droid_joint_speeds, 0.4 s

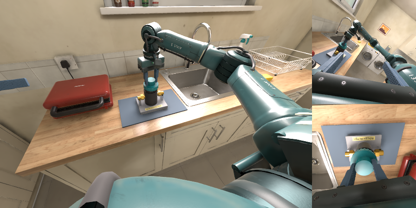R joints 91 31 -78 73 -95 99 -148, 574 -190 170, 8 1 -100, -16 99 0, 43. L joints 35 30 12 114 -65 88 -7, 398 184 336, 11 -99 -7, -92 -13 36, 110. Torso joints 438. Camera 106 -31 462, 69 -27 -67, -37 -93 0

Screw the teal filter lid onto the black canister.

[0.00, -0.06, 0.00, -0.09, 0.03, 0.03, -0.03, 0.71, 0.00, 0.00, 0.01, 0.01, 0.00, 0.00, 0.00, 0.00, 0.000]
